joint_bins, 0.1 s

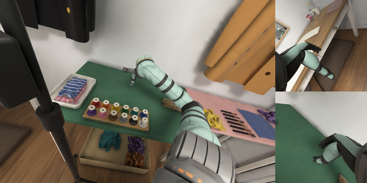R joints 7 71 29 119 79 -118 111, 469 -536 133, 14 -1 -99, 53 -85 9, 40, tips 13 13 104, 17 66 106, 3 66 105. L joints 90 63 -55 95 88 -97 90, 666 220 168, 0 0 -100, -99 -16 0, 81, tips 13 10 103, 18 -89 104, 3 -89 105. Torso joints 111. Base. Head -55 30. Camera 212 -75 498, 31 -71 -63, -78 -57 26

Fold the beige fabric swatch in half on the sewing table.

117 121 143 129 127 129 118 127 128 128 128 128 128 128 128 128 128 128 128 128 128 128 128 128 255 128 128 128 128 128 128 128 128 128 128 128 128 128 128 128
